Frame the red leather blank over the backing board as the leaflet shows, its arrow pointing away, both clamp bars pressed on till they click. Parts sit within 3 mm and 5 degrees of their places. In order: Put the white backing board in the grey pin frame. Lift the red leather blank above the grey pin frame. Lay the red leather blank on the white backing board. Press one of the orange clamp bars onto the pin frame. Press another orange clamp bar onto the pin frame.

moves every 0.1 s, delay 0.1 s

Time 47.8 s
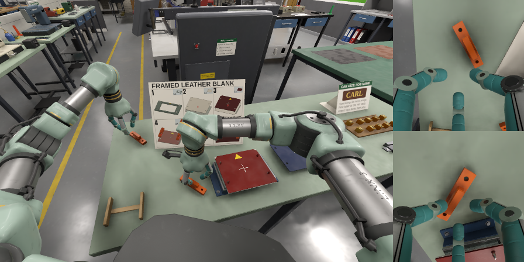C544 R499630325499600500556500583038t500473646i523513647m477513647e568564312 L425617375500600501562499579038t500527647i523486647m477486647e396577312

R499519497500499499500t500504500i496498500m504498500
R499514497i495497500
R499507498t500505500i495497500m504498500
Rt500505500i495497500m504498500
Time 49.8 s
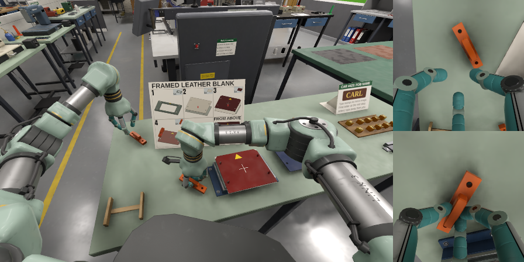C544 R498634324501600500555500583007t500482646i507506644m495506645e567566312 L425617378501600501562499579038t500527647i523486647m477486647e399577314

R504453499500502501500m517484485 L507525523500500501500
R515445501500505500500m516483486 L505534514
R530445504500509500500 L503531506
R548458508500514500500 L501520500
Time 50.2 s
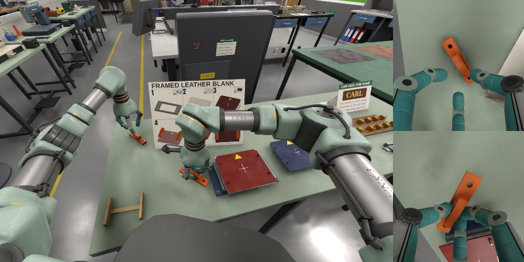C544 R501621325500600500558500581007t500482646i507506643m495506645e569559312 L427625384500600500562500579038t500527647i523486647m477486647e406581317

R562474511500518500500e555487486 L501509498
R571488514500521500500e558499482
R574494515500522500500
R574496515500521499500m515482486
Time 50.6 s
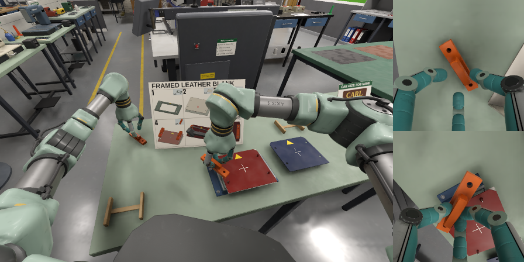C544 R521612329500600501574500567007t500482646i506506643m495506645e586552308 L427630384500600500562500579038t500527647i523486647m477486647e407584317

R573496514500521499500
R572496514501521499500
R572495514501521499500
R568495513501520499500
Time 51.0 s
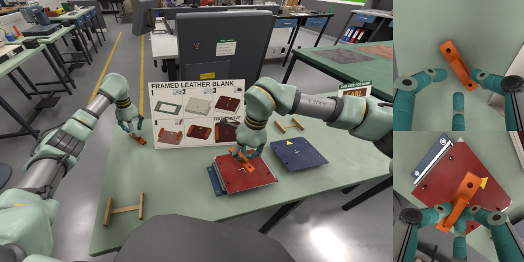C544 R548611335500600501590499544007t500482646i506506643m495506645e608552297 L426630384500600500562500579038t500527647i523486647m477486647e407584317

R562496512500518500500t501520489m515481486
R548499509500514500500
R535503506500510500500
R519511503t501520489i484489488m514481486
